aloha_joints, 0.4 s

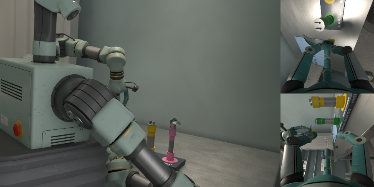R joints 41 32 -94 128 -33 -61 -47, 407 63 101, 70 71 0, -36 36 -86, 62, tips 0 -39 147, 34 19 146, -34 20 147. L joints 115 43 -108 115 -123 102 -93, 504 237 220, 28 14 -95, -61 -74 -29, 0, tips 0 6 144, 5 -2 145, -7 -4 146. Torso joints 435. Base. Camera -399 -876 520, 67 73 -16, 74 -67 8
[2.013, 0.758, -1.879, 2.002, -2.153, 1.781, -1.624, 0.00, 0.000, 0.006, 0.144, 0.005, -0.002, 0.145, -0.007, -0.004, 0.146, 0.715, 0.556, -1.648, 2.241, -0.583, -1.056, -0.817, 0.44, 0.000, -0.039, 0.147, 0.034, 0.019, 0.146, -0.034, 0.020, 0.147, 0.435, 0.000, 0.000, 0.000]

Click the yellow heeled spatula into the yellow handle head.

[2.093, 0.465, -1.848, 1.616, -2.029, 1.862, -1.816, 0.35, 0.000, -0.024, 0.120, -0.032, 0.017, 0.104, 0.032, 0.019, 0.102, 0.715, 0.557, -1.649, 2.241, -0.584, -1.056, -0.817, 0.44, 0.000, -0.040, 0.147, 0.034, 0.019, 0.147, -0.034, 0.020, 0.147, 0.435, 0.000, 0.000, 0.000]
